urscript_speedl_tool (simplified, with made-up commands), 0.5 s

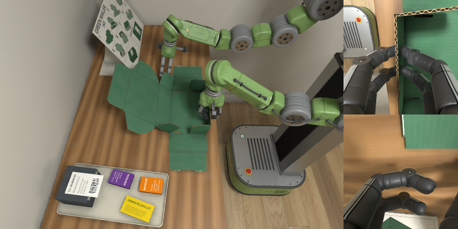R -28 844 887, -13 98 16, -10 14 -98, 61, tips 18 25 94, 18 102 130, -18 105 127, -18 22 98. L 156 805 535, 0 100 0, -100 0 7, 0, tips 19 4 145, 18 -8 146, -18 -7 145, -18 6 145. Base. Camera 867, 0 83 55, 100 0 0

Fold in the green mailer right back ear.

right: speedl(in_tool([0.080, 0.040, -0.095, 0.13, 0.01, 0.00]), a=5)
right: rq_move(129)
right: set_thumb([0.000, 0.000, 0.000])
right: set_index([0.000, 0.003, -0.005])
right: set_middle([0.000, 0.000, 0.000])
right: set_ring([0.000, 0.000, 0.000])
left: speedl(in_tool([0.000, 0.000, 0.000, 0.00, 0.00, 0.00]), a=5)
left: rq_move(255)
left: set_thumb([0.000, 0.000, 0.000])
left: set_index([0.000, 0.002, -0.002])
left: set_middle([0.000, 0.000, 0.002])
left: set_ring([0.000, -0.001, 0.003])
set_base([0.000, 0.000, 0.000])
